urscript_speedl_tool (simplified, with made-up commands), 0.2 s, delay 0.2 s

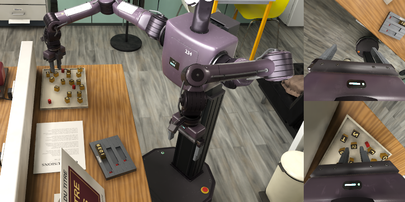R -399 1150 1585, 1 100 0, 60 0 80, 33. L 200 903 850, 0 100 0, -67 0 74, 110. Base. Camera 2029, 6 64 77, 99 -10 0

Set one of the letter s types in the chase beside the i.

right: speedl(in_tool([0.000, 0.001, 0.003, 0.00, 0.00, 0.00]), a=5)
right: rq_move(178)
left: speedl(in_tool([0.000, 0.000, 0.000, 0.00, 0.00, 0.00]), a=5)
left: rq_move(0)
set_base([0.000, 0.000, 0.00])
